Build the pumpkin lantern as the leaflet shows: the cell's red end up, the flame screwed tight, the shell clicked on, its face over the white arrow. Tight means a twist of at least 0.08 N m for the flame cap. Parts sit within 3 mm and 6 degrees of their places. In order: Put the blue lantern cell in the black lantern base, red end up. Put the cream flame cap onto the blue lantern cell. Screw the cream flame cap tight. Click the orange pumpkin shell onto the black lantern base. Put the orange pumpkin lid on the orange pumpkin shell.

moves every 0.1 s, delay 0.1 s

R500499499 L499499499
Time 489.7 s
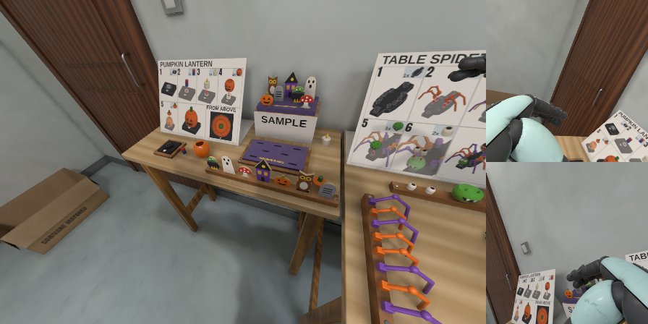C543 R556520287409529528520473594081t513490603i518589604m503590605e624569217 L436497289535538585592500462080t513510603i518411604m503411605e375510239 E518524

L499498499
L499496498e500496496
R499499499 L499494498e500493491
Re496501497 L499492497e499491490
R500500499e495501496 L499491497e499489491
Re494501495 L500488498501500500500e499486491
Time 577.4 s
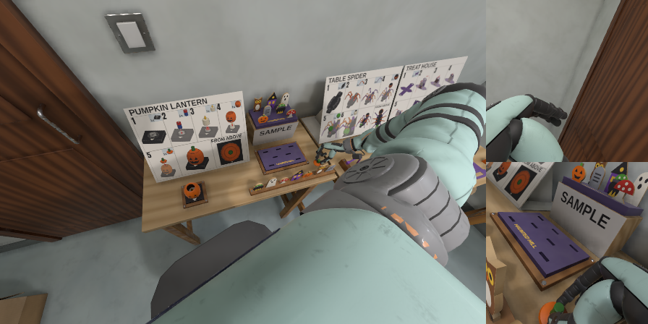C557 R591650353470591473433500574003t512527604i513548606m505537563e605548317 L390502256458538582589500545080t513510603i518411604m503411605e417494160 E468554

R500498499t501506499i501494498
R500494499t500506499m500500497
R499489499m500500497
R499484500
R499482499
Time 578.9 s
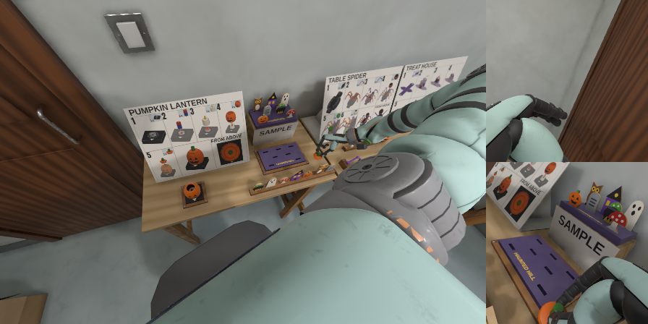C557 R583634352469591472433500574003t512527605i513548606m505537558e607534312 L390502256458538582589500545080t513510603i518411604m503411605e417494160 E468554

R453485491498501502500
R451488491499501502500
R451490490499501502500
R451492489498501502500
R450492488498501502500
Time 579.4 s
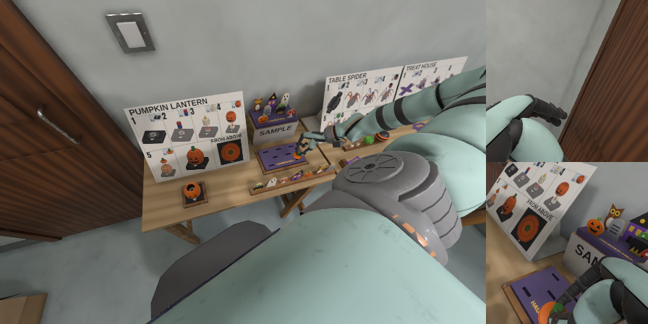C557 R557627347466589470435500576003t512527605i513547606m505537558e608528310 L390502256458538582589500545080t513510603i518411604m503411605e417494160 E468554

R451493486499501501500
R454494487499501501500
R464495490499501502500
R475496492
R481497494
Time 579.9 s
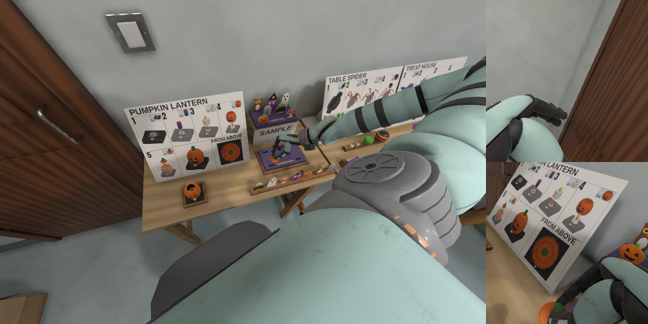C557 R535625341464588469436501577003t512527605i513547606m505537558e606531313 L390502256458538582589500545080t513510603i518411604m503411605e417494160 E468554

R482497494
R480497492499501501500e505519498
R471497488e509536494
R460495486499501502500e508550495
R455493485499502502500
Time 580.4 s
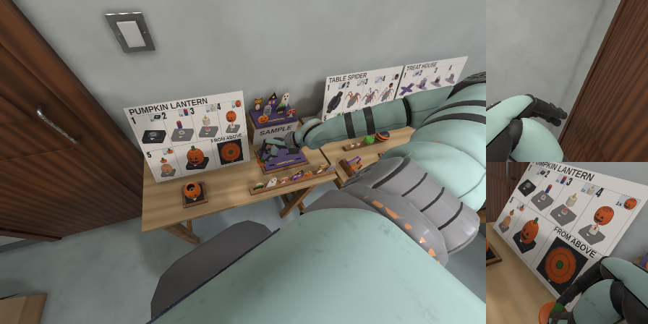C557 R520624335463587467437502577003t512527605i513547606m505537558e608542313 L390502256458538582589500545080t513510603i518411604m503411605e417494160 E468554

R453493485499502502500
R452494484500502502500
R452494482500502501500
R452495482499502501500
R452495482499501502500
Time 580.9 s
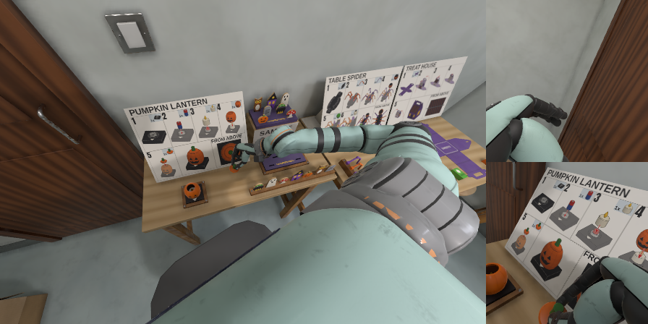C557 R494622326459585467440502580003t512527605i513547606m505537558e601572316 L390502256458538582589500545080t513510603i518411604m503411605e417494160 E468554

R453497482499501502500
R454498481499502501500
R456501482499502501500
R458504484
R465508486500501502500
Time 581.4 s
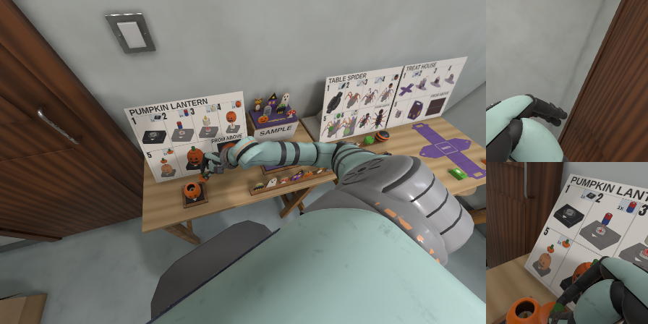C557 R470622318456583466442502581003t512527605i513547606m505537558e577595319 L390502256458538582589500545080t513510603i518411604m503411605e417494160 E468554

R474512489500501502500e474517494
R484513493499501501500
R491511496
R497506498
R500501499
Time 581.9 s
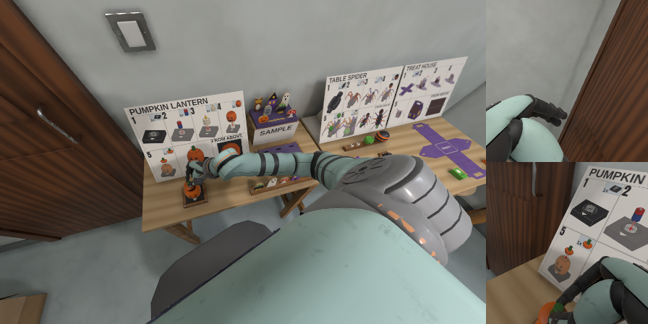C557 R457628313454582466443502582003t512527605i513547606m505537558e564604316 L390502256458538582589500545080t513510603i518411604m503411605e417494160 E468554

Rt502506499i501496499
hold
hold
hold
hold
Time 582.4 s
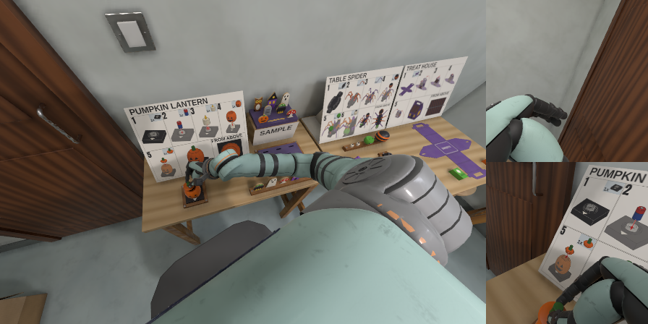C557 R457629313454582466443502582002t513528605i514548606m505537558e564604316 L390502256458538582589500545080t513510603i518411604m503411605e417494160 E468554

R502499500
hold
R501498500
R501498500
hold
R501501500501500501500
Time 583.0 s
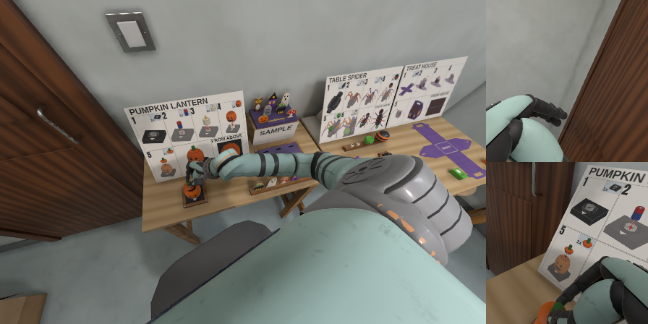C557 R457629313454582466443502582002t513528605i514548606m505537558e564604316 L390502256458538582589500545080t513510603i518411604m503411605e417494160 E468554

R500506500502501502500
R500508500503501502500
R501507500
R502504500
R505501502t500505498i501494498
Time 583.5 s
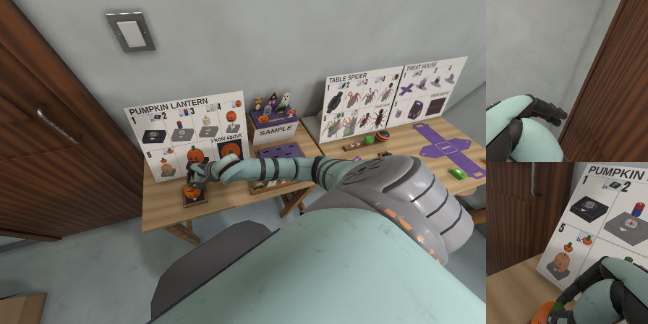C557 R457632313452582469444498583002t514528605i514548606m505537558e565606313 L390502256458538582589500545080t513510603i518411604m503411605e417494160 E468554

R505500503501500499500
R502500501503500496500
R499500498505500493500
R497500497506500491500
R496500497506500492500
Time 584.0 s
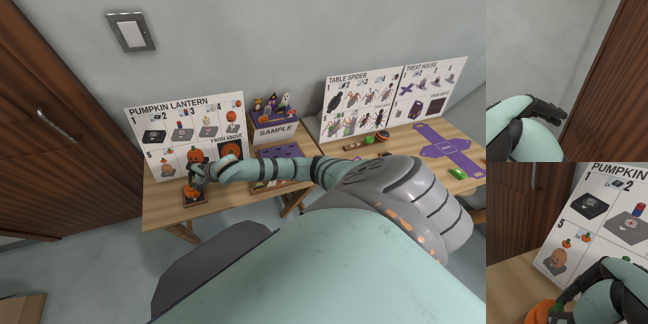C557 R458633314458587473444498583002t513528604i514548606m505537558e564606314 L390502256458538582589500545080t513510603i518411604m503411605e417494160 E468554

R497501497504500494500
R498500497502500496500
hold
hold
R501499500501499500500t500505499i500496499
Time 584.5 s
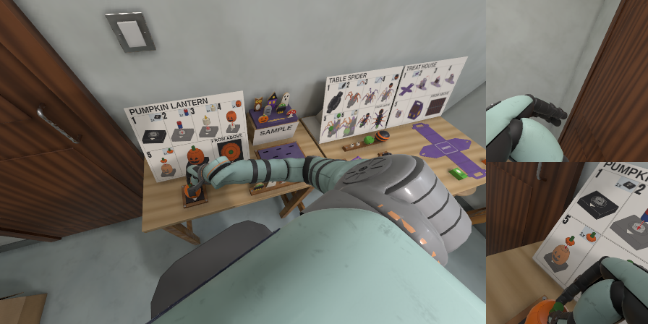C557 R456634313466591478443499582002t513527604i514548606m505537558e558607314 L390502256458538582589500545080t513510603i518411604m503411605e417494160 E468554

Rt500502500i500498500
Rt500499500i500501500
hold
R501499499500499501500t500498500i500502500
R501498500t500497500i500502500
R502492500t500495500i500505500
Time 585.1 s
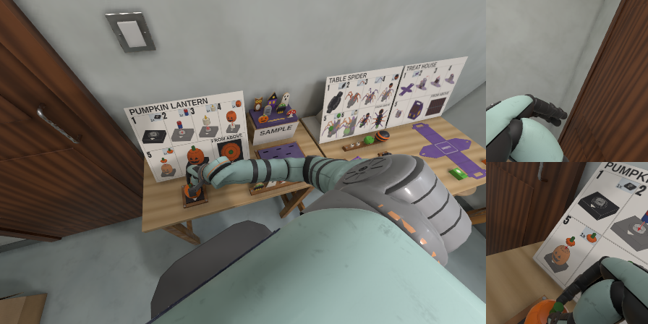C557 R456634313466591478442498582005t513526605i514550606m505537558e559607314 L390502256458538582589500545080t513510603i518411604m503411605e417494160 E468554

R505486501t500495500i499507499m500500502
R511483503499500502500t500498500e510491508
R517481506497499503500e520487510
R526485510495499504500m500500502e533484507
R533491512494499506500e543480503
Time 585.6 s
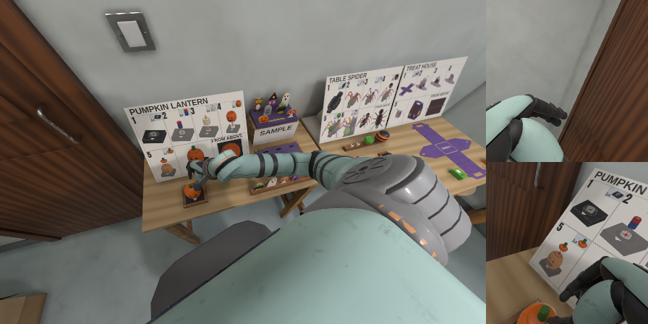C557 R461628315463590476442498581013t513521605i513557605m505537559e564603317 L390502256458538582589500545080t513510603i518411604m503411605e418494160 E468554

R535496513495499506500m500500502
R534501512495499506500
R527503509496499505500m500500501
R518503507497499503500m500500501
R509501503
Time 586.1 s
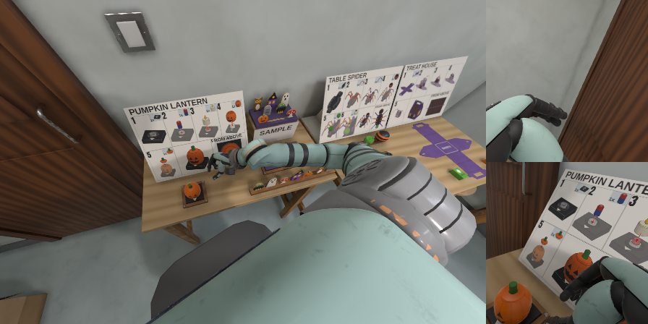C557 R477626321455583467440499580013t513522605i513557605m505537562e585592316 L390502256458538582589500545080t513510603i518411604m503411605e417494160 E468554

R503499501
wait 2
R500499499
hold
R500499499
R499499498
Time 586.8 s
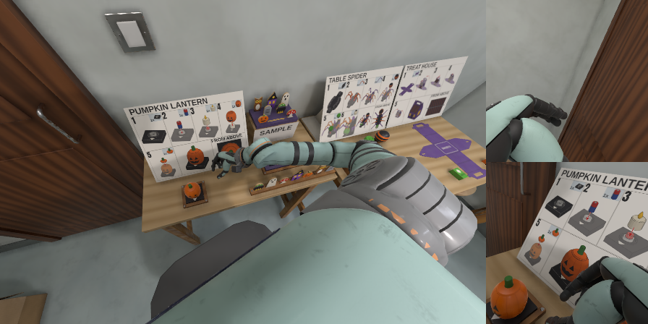C557 R480627322454582466440500580013t513522605i513557605m505537562e588590316 L390502256458538582589500545080t513510603i518411604m503411605e417494160 E468554

hold
hold
R501499500
hold
hold
hold
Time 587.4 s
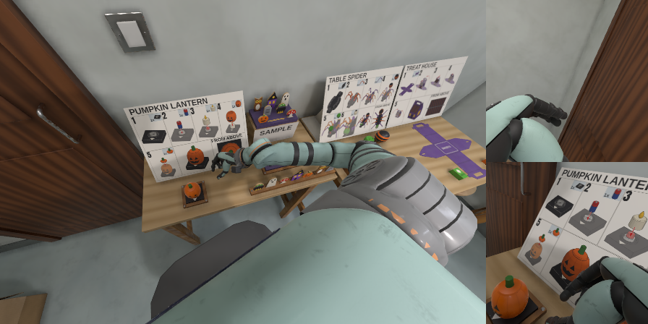C557 R480627322454582466440500580013t513522605i513557605m505537562e588590316 L390502256458538582589500545080t513510603i518411604m503411605e417494160 E468554

hold
hold
hold
hold
hold
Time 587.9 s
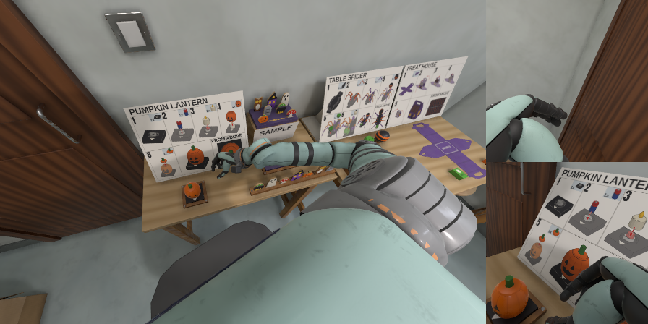C557 R480627322454582466440500580013t513522605i513557605m505537562e588590316 L390502256458538582589500545080t513510603i518411604m503411605e417494160 E468554

hold
hold
hold
hold
hold
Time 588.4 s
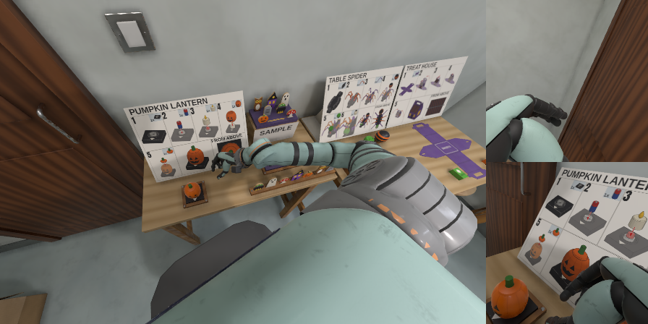C557 R480627322454582466440500580013t513522605i513557605m505537562e588590316 L390502256458538582589500545080t513510603i518411604m503411605e417494160 E468554

done
